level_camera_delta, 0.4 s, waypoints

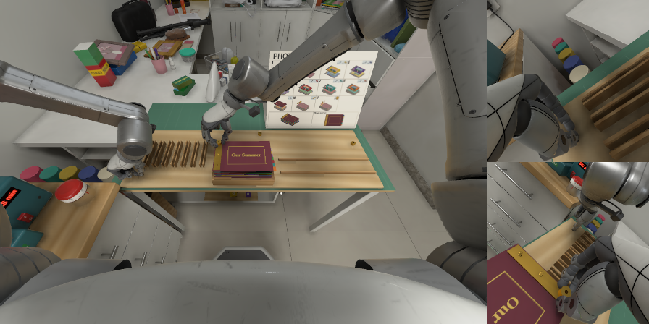R -85 425 384, 1 100 0, -98 1 -21, 9, tips 17 38 134, 25 64 135, 7 62 134, -11 44 67. L -386 513 304, 0 100 0, 100 0 0, 0, tips 17 -43 132, 18 -60 133, 7 -47 79, -11 -44 69. Base. Head 0 55. Camera 536, 0 82 57, 100 0 0

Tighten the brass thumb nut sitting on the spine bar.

R499499498501613501491t502515495i499495498m500495498r500501496 L500505500500500500503t499506502i499494502m500500500r500500500 B500500500 E500500
